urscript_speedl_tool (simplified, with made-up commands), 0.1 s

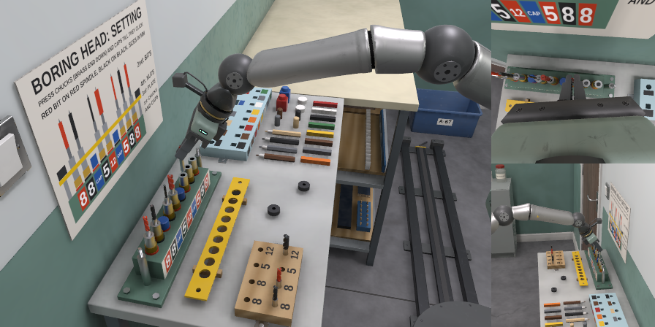R -146 529 773, -57 82 3, 6 0 100, 3. Base. Camera 1515, -1 59 81, 100 2 0

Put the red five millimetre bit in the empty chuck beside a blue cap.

speedl(in_tool([-0.002, 0.001, 0.017, 0.00, 0.00, 0.00]), a=5)
rq_move(254)
set_base([0.000, 0.000, 0.00])
